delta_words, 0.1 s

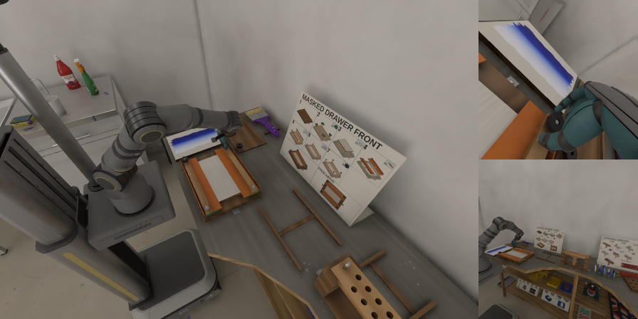R -104 639 737, 0 100 0, -42 0 91, 24, tips 13 14 104, 12 65 106, 6 37 62. Base. Camera 703, -4 71 71, 100 5 0

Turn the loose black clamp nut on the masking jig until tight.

R right 21 near 4 tipaway 0 open 1t499500500i500500500m500500500 B500500500
